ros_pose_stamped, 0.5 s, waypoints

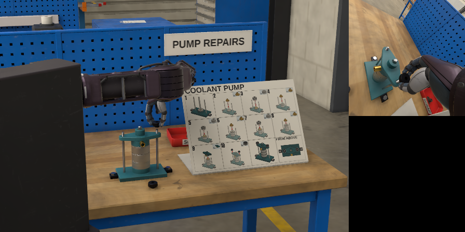R 192 -645 176, 0 0 -100, 99 11 0, 23, tips 13 22 104, 20 57 105, 5 58 105, -9 35 47, -18 35 43. Base. Camera -1015 493 712, 67 -68 -30, -71 -70 0
pose: {position: {x: 0.1919, y: -0.6452, z: 0.1759}, orientation: {x: 0.668, y: 0.745, z: -0.001, w: 0.000}}
gripper: {position: 0.0226}
thumb: {thumb_x: 0.0131, thumb_y: 0.0223, thumb_z: 0.1041}
index: {index_x: 0.0203, index_y: 0.0569, index_z: 0.1047}
middle: {middle_x: 0.0049, middle_y: 0.0580, middle_z: 0.1049}
ring: {ring_x: -0.0088, ring_y: 0.0352, ring_z: 0.0472}
little: {little_x: -0.0183, little_y: 0.0352, little_z: 0.0430}
base: {forward: 0.0000, left: 0.0000, turn_left: 0.000}

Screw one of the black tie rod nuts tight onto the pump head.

pose: {position: {x: 0.1905, y: -0.6439, z: 0.1669}, orientation: {x: 0.667, y: 0.745, z: 0.004, w: 0.002}}
gripper: {position: 0.0078}
thumb: {thumb_x: 0.0149, thumb_y: 0.0397, thumb_z: 0.0989}
index: {index_x: 0.0191, index_y: 0.0483, index_z: 0.1022}
middle: {middle_x: 0.0047, middle_y: 0.0492, middle_z: 0.1019}
ring: {ring_x: -0.0089, ring_y: 0.0353, ring_z: 0.0470}
little: {little_x: -0.0180, little_y: 0.0352, little_z: 0.0431}
base: {forward: 0.0000, left: 0.0001, turn_left: 0.000}
